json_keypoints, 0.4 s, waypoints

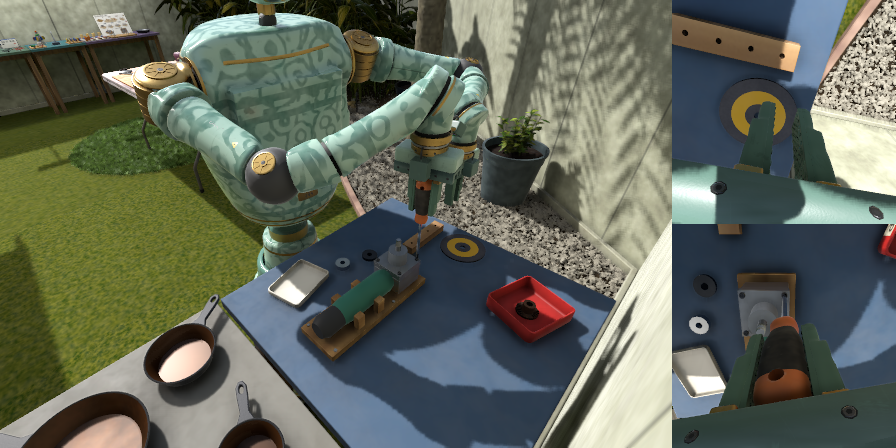R 462 74 210, 0 -1 -100, 95 33 0, 29. L 391 274 114, 1 0 -100, -11 99 0, 16. Base. Camera 830 -385 585, -67 46 -58, 60 80 -5
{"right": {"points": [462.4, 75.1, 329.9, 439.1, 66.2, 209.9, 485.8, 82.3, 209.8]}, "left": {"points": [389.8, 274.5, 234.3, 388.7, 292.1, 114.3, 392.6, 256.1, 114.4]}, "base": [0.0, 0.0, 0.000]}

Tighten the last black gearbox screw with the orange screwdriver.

{"right": {"points": [464.0, 75.1, 326.4, 453.1, 78.7, 206.5, 471.8, 71.6, 206.3]}, "left": {"points": [390.1, 274.5, 234.0, 388.9, 292.1, 113.9, 392.8, 256.1, 114.1]}}
